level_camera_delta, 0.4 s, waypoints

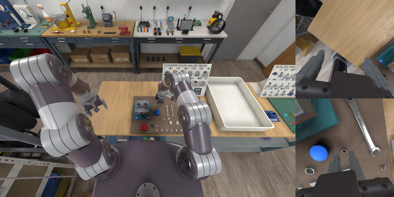R 109 797 497, 0 100 0, 21 0 98, 23. L -330 639 349, 0 100 1, 87 0 49, 94. Base. Head 0 55. Camera 855, 0 82 57, 100 0 0

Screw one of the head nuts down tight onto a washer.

R499535499500512500500 L500500500 B500500500 E500500
